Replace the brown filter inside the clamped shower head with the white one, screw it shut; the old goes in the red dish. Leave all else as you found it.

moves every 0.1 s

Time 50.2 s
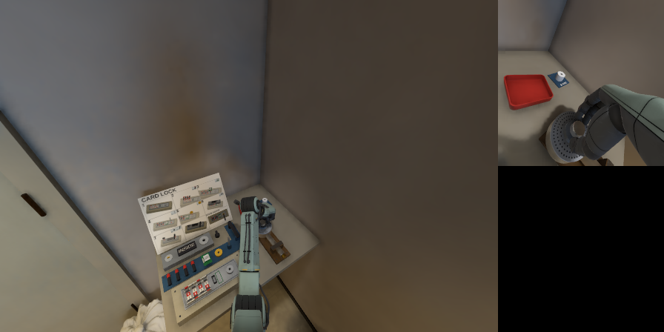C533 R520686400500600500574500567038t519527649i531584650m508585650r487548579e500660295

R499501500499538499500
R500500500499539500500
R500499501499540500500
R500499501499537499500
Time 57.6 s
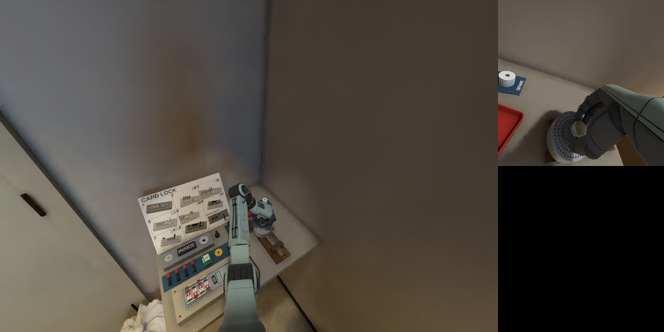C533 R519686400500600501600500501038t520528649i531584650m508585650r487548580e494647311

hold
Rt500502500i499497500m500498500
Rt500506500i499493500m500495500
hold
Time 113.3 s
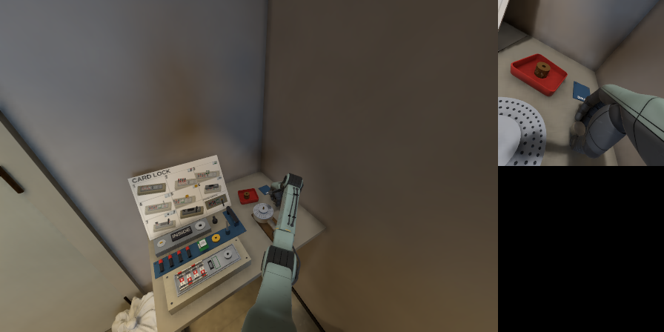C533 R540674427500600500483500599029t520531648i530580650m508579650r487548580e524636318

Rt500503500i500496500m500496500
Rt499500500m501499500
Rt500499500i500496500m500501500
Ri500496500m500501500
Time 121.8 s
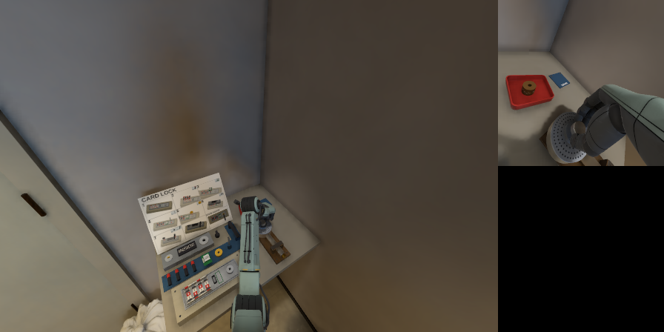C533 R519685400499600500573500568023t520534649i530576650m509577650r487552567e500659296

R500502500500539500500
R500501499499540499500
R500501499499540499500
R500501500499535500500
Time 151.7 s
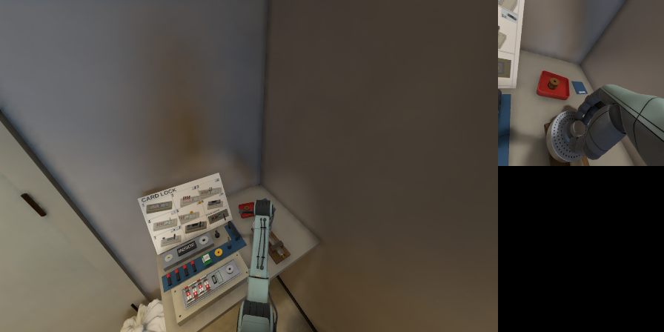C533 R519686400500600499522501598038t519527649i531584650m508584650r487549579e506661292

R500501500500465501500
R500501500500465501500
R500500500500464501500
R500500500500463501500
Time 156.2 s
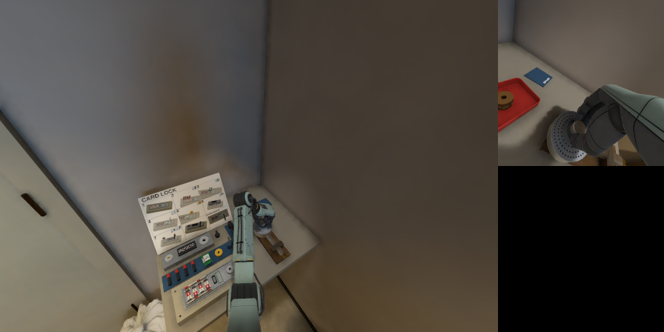C533 R519686400499600501593501536023t519534649i531577650m508576650r486551568e497654302

R500499501499539499500
R500499500499529499500
R500499500499512500500
hold
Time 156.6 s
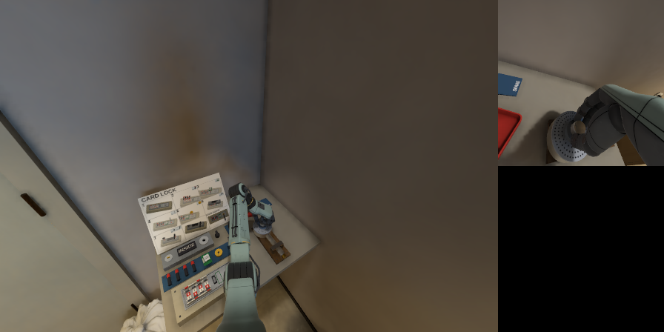C533 R519686400500600501600500496023t519534648i531577650m508577650r486551568e494646312

R501499500499500500500t501511497i499496499m500494498
Rt501509498i499497499m500495499
hold
Rt500504499i500499499m500498499
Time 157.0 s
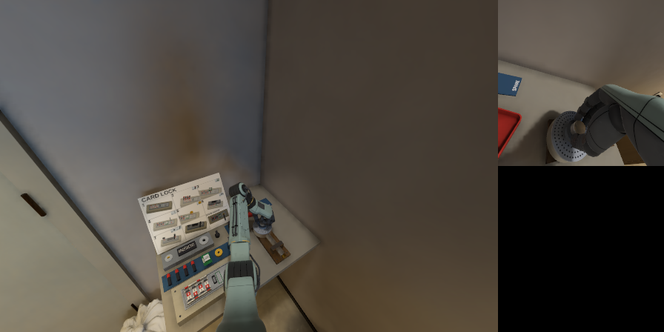C533 R519686400500600500600500496024t519534649i530577650m508577650r486551568e494645313

Rt500501500i501500500m500500499
R500499500500499500500t500499500
R500499500500497500500i500501500m500501500
R500500500500487500500t500499500m500501500
R500500500500473500500t500499500i499502500m500502500
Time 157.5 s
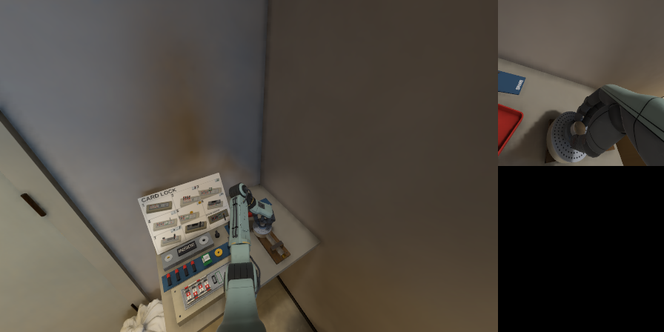C533 R519686400500600500600500505028t519532649i531578650m508579650r486551568e495647311

R500500499500464500500t500495500i500505501m500506500r500499501
R500500498500461500500m500506500r500498506
R500501499501461500500i500504500m500504500r501497508
R500501500501462501500t501499500r501498508
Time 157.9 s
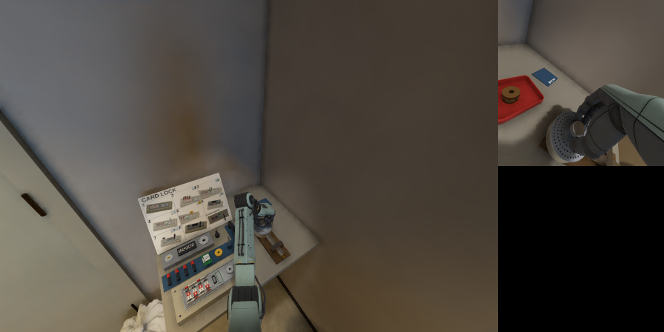C533 R520686400500600500581500559037t519527649i531583650m508584650r486549573e498658298

R500501500500462501500r501499506
R500500500500462500500r500500504
R500500499500464501500t500501500
R500500499500465501500
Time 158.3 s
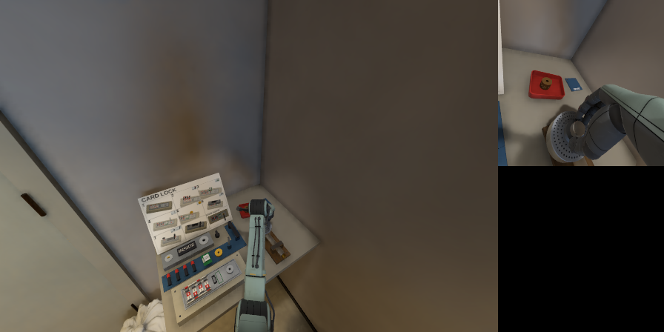C533 R519686400500600499536501593038t520527649i531584650m508584650r487548579e504661292

R500501500500465501500
R500501500500465501500
R501500500500464501500
R501500500500464502500
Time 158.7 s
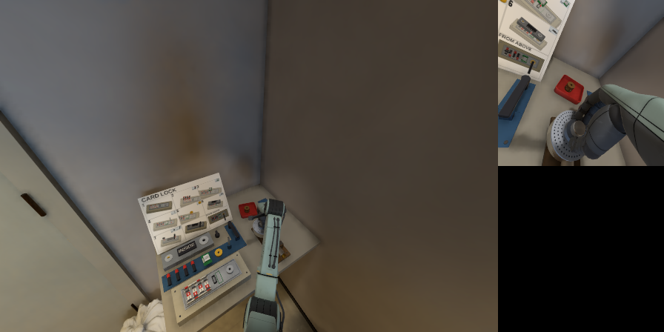C533 R520686400501600500482501598037t520528649i531584650m508584650r487548579e511660293

R500500500500464502500
R500500501500463501500
R500500501499461501500
R500500500499461501500
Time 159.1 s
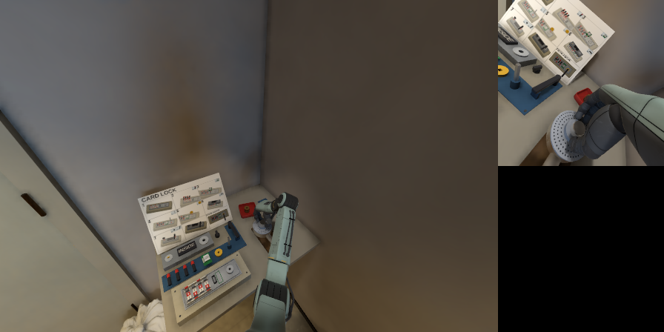C533 R520686400501600500432500573037t520528649i531584650m508584650r487548579e519652303

R500500500499462501500
R500499500499464501500
R500498500500467500500
R499499500500477500500
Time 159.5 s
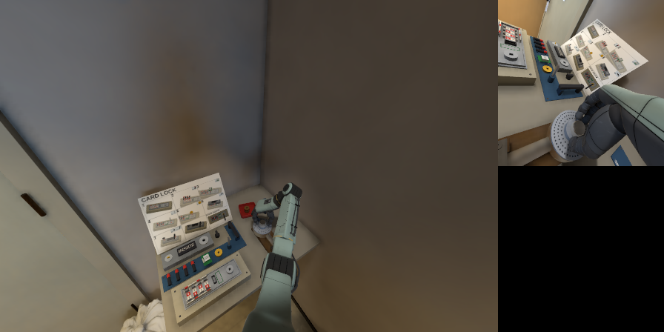C533 R520686400500600500403500526037t520528649i531584650m508584650r487548579e524638316

R499499499499490500500
hold
R500500499500500500500
R500500500
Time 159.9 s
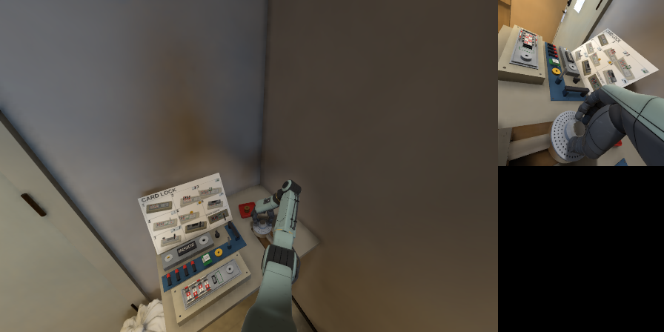C533 R520686400500600500401500517037t520528649i531584650m508584650r487548579e524635319

Rt500501500
Rt500504500i500496500m500496500
Rt500506500i500495500m500495500
Ri500495500m500495500
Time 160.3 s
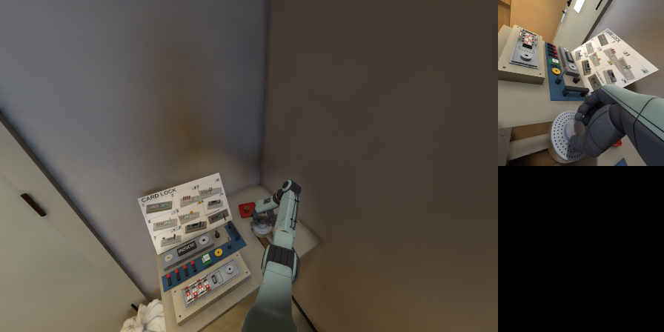C533 R520686400500600500401500517029t520532649i531580650m508581650r487548579e524635319

Rt500505500i500495500m500495500
Rt500499500i500495500m500495500
Ri500495500m500499500
Rt500505498i500499499m500498499
Rt501513497i499498499m500497498r500501497
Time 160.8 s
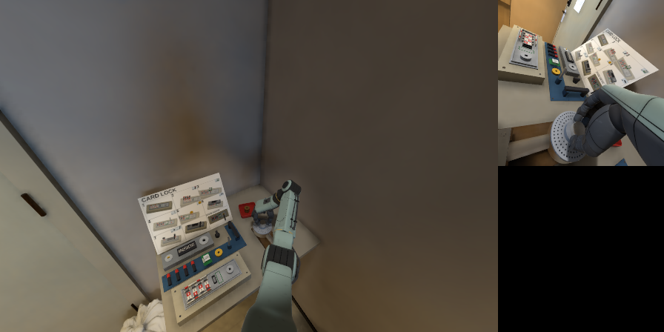C533 R520686400500600500401500517026t520532649i531576650m508578650r487548579e524635319

Rt501515497i499497499m500495498r500500496
Rt501511498m500496499
R499500500500509500500r500500497
R499500500500522500500m500495498r500500497
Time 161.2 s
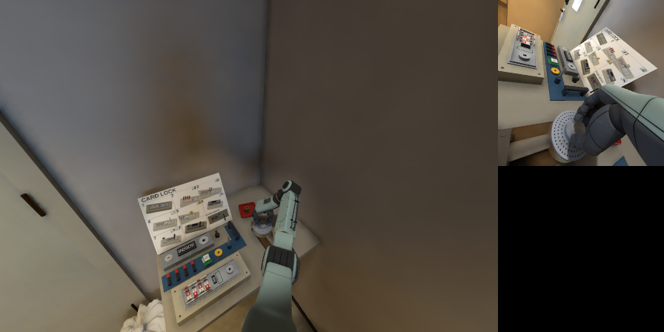C533 R520686400500600500403500523024t520534649i531577650m508578650r487548575e524637317

R500500500500531500500r500500497
R500500500500536500500t501512497i499495498r500501497
R500500500501538500500t501513497i499494498m499494498r500501497
R499500500501538500500t501514496r500501497
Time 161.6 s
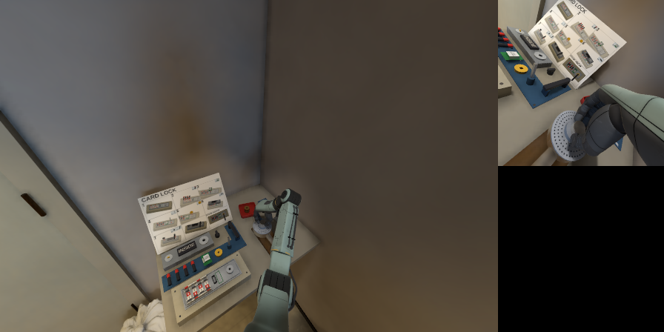C533 R520686400500600500427500569024t520535649i530577650m508578650r487549571e520651304

R499500500500538500500r500501497
R500500501500538500500m500494498
R500500501500537499500r500501498
R500500500500536499500
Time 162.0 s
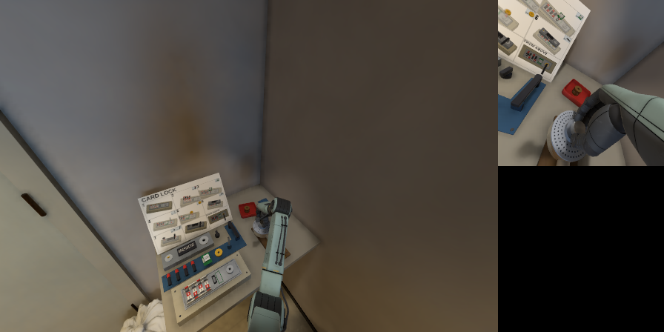C533 R520686400499600500477500597023t520535648i530577650m508578650r487551568e512659294

R500500501500536499500
R500500501500536499500
R500499500500535500500
R500500500500535500500
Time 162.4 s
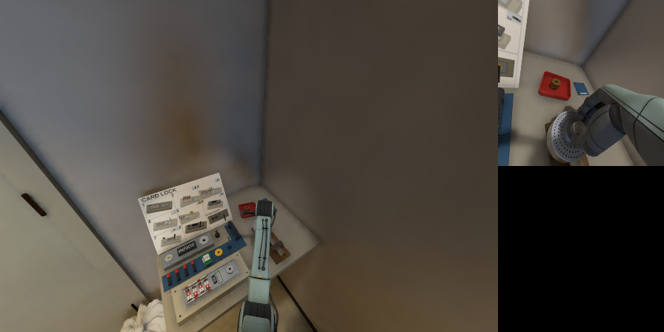C533 R520686400499600500531500595023t520535648i530577650m508578650r487551567e505662291

R500500501500536499500
R500499500499538499500
R500499500499539500500
R500500501500539500500
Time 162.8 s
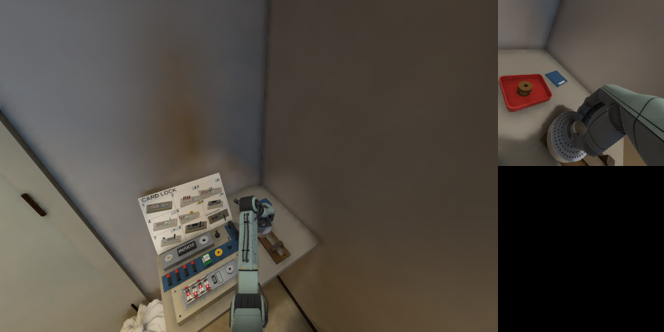C533 R519686400499600500578501563023t520535648i530577650m508578650r487551567e499658297

R500499500500539499500
R500499500499538499500
R501499501499538500500
R501499500500529500500
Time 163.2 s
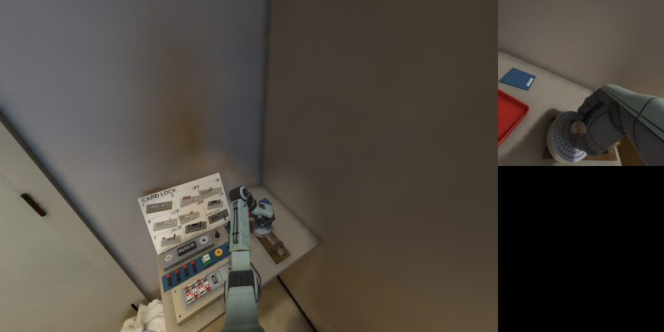C533 R519686400500600500600500508023t520535648i530576650m508578650r487551567e495648309

R501498499500513500500
hold
hold
Rt500509498i500496499m500495498r500501500
R500499500500499500500t500503500i500499500m500499500r500501500
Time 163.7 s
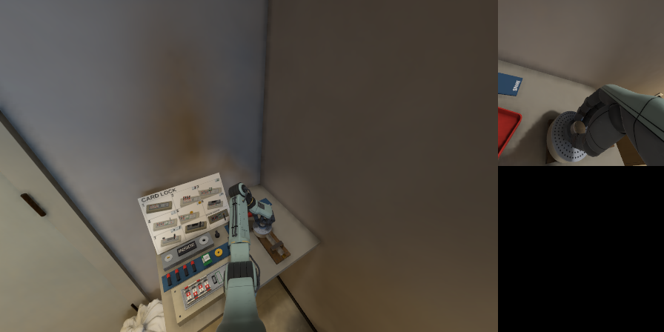C533 R519686400500600500600500497024t520534648i531577650m508578650r487551567e494646312

R500499500500497500500t500499500i500501500m500501500r500499500
R500499499500494500500r500499500
R500500499500482501500i500501500m500501500
R500500500500468501500t500500499i500501500m500501500
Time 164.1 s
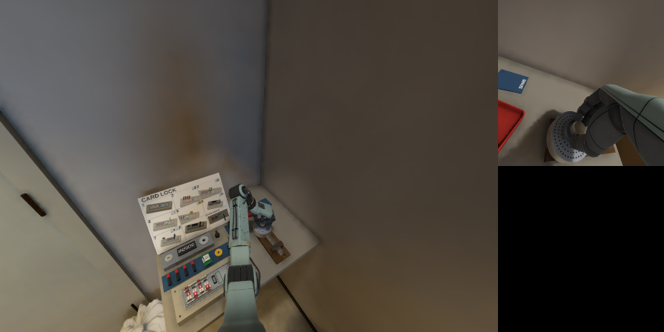C533 R519686400500600500599500511027t520533649i531578650m508579650r487551567e495649309

R501500499500462500500t500497500i500503500m500504500
R501500499500462500500t500494500i500505500m500505500r500499504
R500500500500462500500t499495500i500505500r500499506
R500501500501461500500t500497500r500498509
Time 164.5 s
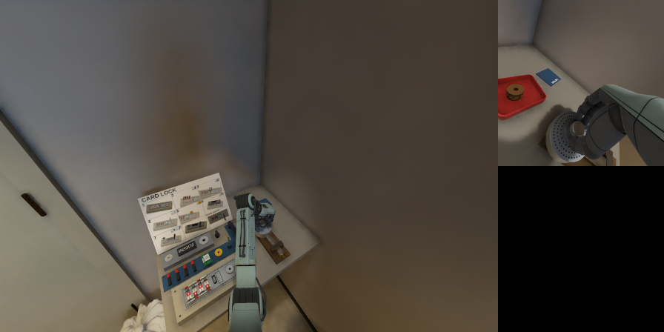C533 R519686400500600499577501564037t520528649i531583650m508584650r487550571e499658297

R500501500501462501500r500499507
R500500500500463501500t500501500r500499506
R500500500500464501500
R500500500501465501500
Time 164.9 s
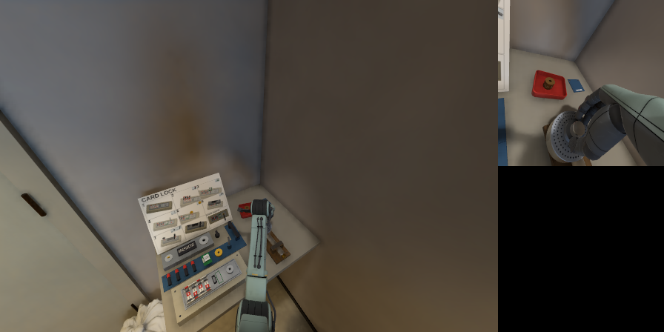C533 R520686400501600499530501595038t520528648i531584650m508584650r487548579e505661292

R500500500501465501500
R500500500500465501500
R500500500500465501500
R500500500500464501500
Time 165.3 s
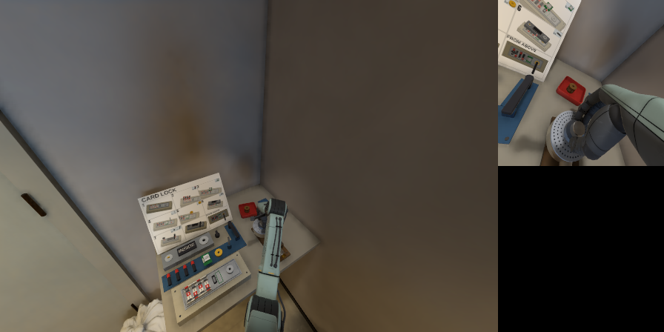C533 R520686400501600500477500597037t520528648i531584650m508584650r487548579e512659294

R500500500499463501500
R500500500499462501500
R501500500499462501500
R500500500499462501500
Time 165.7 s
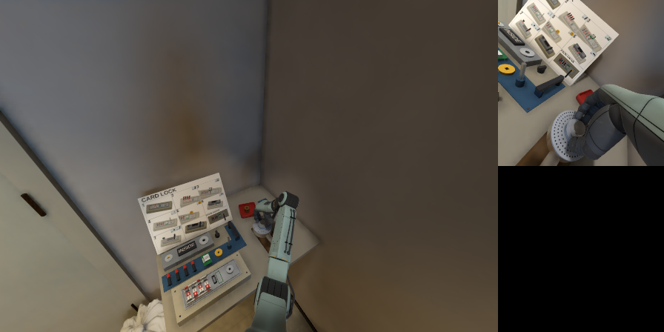C533 R520686400501600500428501569037t520528648i531584650m508584650r487548579e519651304

R500499501500463501500
R500499500500466501500
R500499500499470501500
R499499500499482501500
